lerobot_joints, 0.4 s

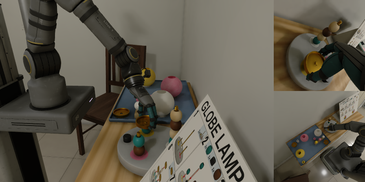R joints 38 17 38 130 -78 40 116, 435 -88 74, -1 0 -100, 58 -81 0, 63, tips 12 2 104, 18 77 106, 3 77 105. Torso joints 505. Base. Camera 479 -659 410, -12 92 -38, 99 12 -3
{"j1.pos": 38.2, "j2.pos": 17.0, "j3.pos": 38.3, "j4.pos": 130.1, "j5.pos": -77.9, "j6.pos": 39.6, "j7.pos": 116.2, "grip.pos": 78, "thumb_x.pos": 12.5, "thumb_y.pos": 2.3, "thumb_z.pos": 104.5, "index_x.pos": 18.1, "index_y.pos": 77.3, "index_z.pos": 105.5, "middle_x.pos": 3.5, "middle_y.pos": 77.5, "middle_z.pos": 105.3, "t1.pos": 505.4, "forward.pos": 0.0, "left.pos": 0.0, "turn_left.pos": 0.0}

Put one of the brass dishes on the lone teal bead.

{"j1.pos": 37.7, "j2.pos": 17.8, "j3.pos": 37.9, "j4.pos": 130.3, "j5.pos": -79.4, "j6.pos": 39.7, "j7.pos": 117.8, "grip.pos": 80, "thumb_x.pos": 12.5, "thumb_y.pos": 1.1, "thumb_z.pos": 104.4, "index_x.pos": 17.9, "index_y.pos": 78.7, "index_z.pos": 105.5, "middle_x.pos": 3.4, "middle_y.pos": 78.8, "middle_z.pos": 105.3, "t1.pos": 505.5, "forward.pos": 0.0, "left.pos": -0.1, "turn_left.pos": 0.0}
